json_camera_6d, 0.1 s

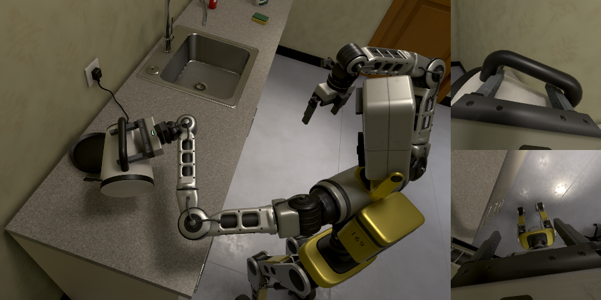R 297 -109 975, -15 62 77, 87 -29 40, 110. L -312 -10 909, -94 29 -17, -33 -89 32, 86. Camera 1010, 15 -61 -77
{"right": {"position": [0.297, -0.109, 0.975], "rotation": [-0.472, -0.733, 0.490, 0.869, -0.291, 0.401], "gripper": 0.110}, "left": {"position": [-0.312, -0.010, 0.909], "rotation": [0.057, -0.359, -0.931, -0.331, -0.887, 0.322], "gripper": 0.086}}

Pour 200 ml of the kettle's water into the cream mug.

{"right": {"position": [0.298, -0.109, 0.975], "rotation": [-0.472, -0.733, 0.490, 0.868, -0.290, 0.402], "gripper": 0.110}, "left": {"position": [-0.309, -0.014, 0.907], "rotation": [0.056, -0.376, -0.925, -0.333, -0.880, 0.338], "gripper": 0.110}}
